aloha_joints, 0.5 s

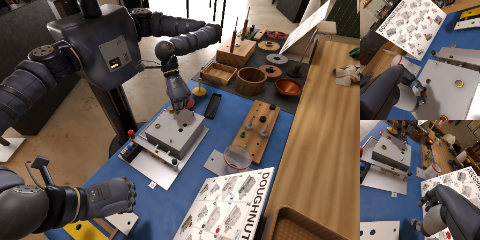R joints 83 67 -76 80 118 -77 -59, 543 -371 167, 0 0 -100, 34 94 0, 18, tips 15 24 124, 15 70 125, 6 44 74, -10 40 66, -21 38 59. L joints 83 27 -81 124 54 -83 67, 441 -16 148, 0 0 -100, -87 49 0, 2, tips 15 -34 124, 16 -57 125, 7 -45 63, -10 -43 56, -22 -41 51. Torso joints 620. Base. Camera 762 -371 625, -43 50 -75, 80 60 -5
[1.443, 0.468, -1.420, 2.161, 0.936, -1.449, 1.165, 0.02, 0.015, -0.034, 0.124, 0.016, -0.057, 0.125, 0.007, -0.045, 0.063, -0.010, -0.043, 0.056, -0.022, -0.041, 0.051, 1.456, 1.167, -1.328, 1.394, 2.052, -1.351, -1.030, 0.19, 0.015, 0.024, 0.124, 0.015, 0.070, 0.125, 0.006, 0.044, 0.074, -0.010, 0.040, 0.066, -0.021, 0.038, 0.059, 0.620, 0.000, 0.000, 0.000]

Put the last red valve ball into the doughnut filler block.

[1.444, 0.206, -1.493, 2.136, 0.850, -1.584, 1.406, 0.00, 0.016, -0.045, 0.121, 0.018, -0.047, 0.122, 0.007, -0.045, 0.063, -0.010, -0.042, 0.056, -0.021, -0.041, 0.051, 1.457, 1.167, -1.328, 1.395, 2.051, -1.351, -1.028, 0.20, 0.015, 0.023, 0.124, 0.015, 0.070, 0.125, 0.006, 0.044, 0.074, -0.010, 0.040, 0.065, -0.021, 0.039, 0.059, 0.620, 0.000, 0.000, 0.000]
